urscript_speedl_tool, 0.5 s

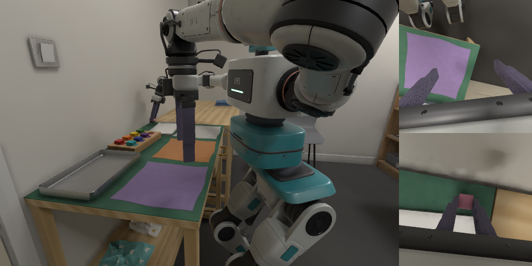R -318 307 1289, -34 94 5, 15 0 99, 31. L -37 175 449, 0 100 0, 20 0 -98, 128. Base. Camera 357, 0 31 95, 100 1 0

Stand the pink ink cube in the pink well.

speedl(in_tool([-0.011, -0.116, -0.098, -0.02, 0.01, 0.05]), a=5) # right
rq_move(202) # right
speedl(in_tool([0.000, 0.000, 0.000, 0.00, 0.00, 0.00]), a=5) # left
rq_move(0) # left
set_base([0.000, 0.000, 0.000])
